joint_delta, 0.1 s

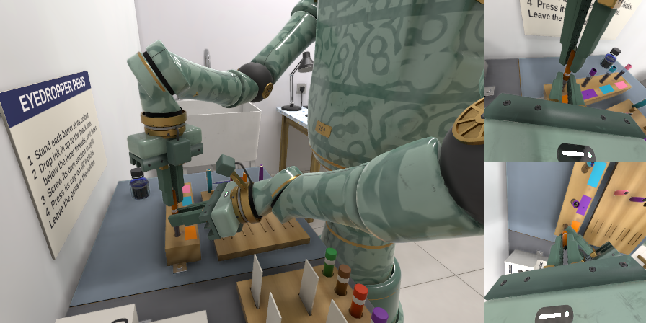R joints 49 -16 -43 60 68 -130 152, 470 64 125, 1 -1 -100, -85 -52 0, 9. L joints 54 35 -109 102 -23 -63 -52, 463 67 83, 85 -41 -33, -44 -90 1, 11. Torso joints 451. Base. Camera 451 496 367, -23 -89 -39, -97 25 0

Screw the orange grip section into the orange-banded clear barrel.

R521517458496545518265515 L502501500502506500496490 T499 B500500500
